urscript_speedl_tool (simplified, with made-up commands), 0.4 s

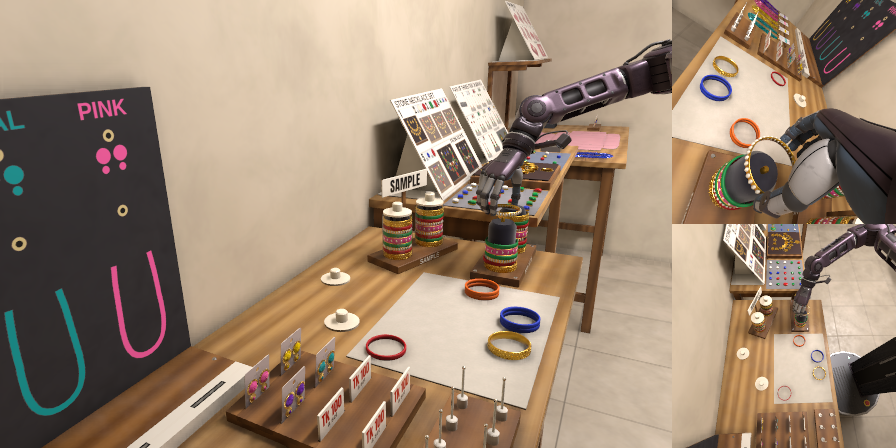R 332 304 967, 0 100 0, -82 0 -58, 61, tips 13 3 105, 18 77 105, 4 76 105, -11 72 103, -23 72 93. Base. Camera 454, -1 32 95, 100 4 0

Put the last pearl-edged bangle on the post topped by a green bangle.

speedl(in_tool([-0.001, 0.001, 0.069, 0.00, 0.00, 0.00]), a=5)
rq_move(110)
set_thumb([0.000, 0.000, 0.000])
set_index([0.000, 0.000, 0.000])
set_middle([0.000, 0.000, 0.000])
set_ring([0.000, 0.000, 0.000])
set_little([0.000, 0.000, 0.000])
set_base([0.000, 0.000, 0.000])
